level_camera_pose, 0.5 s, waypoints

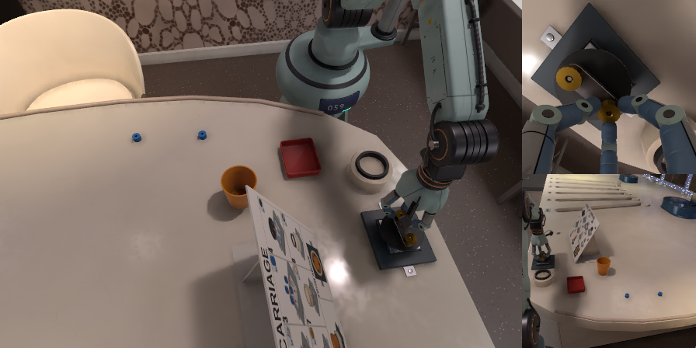R 315 656 315, 0 100 -1, -40 1 92, 23, tips 0 -19 147, 17 10 147, -17 10 147. Base. Camera 723, 0 84 54, 100 -1 0
R579664329500600499460501592023t500500500i500500500m500500500 B500500500

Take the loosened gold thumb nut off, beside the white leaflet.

R579664329500600499457501590004t500517492i480488489m520488488
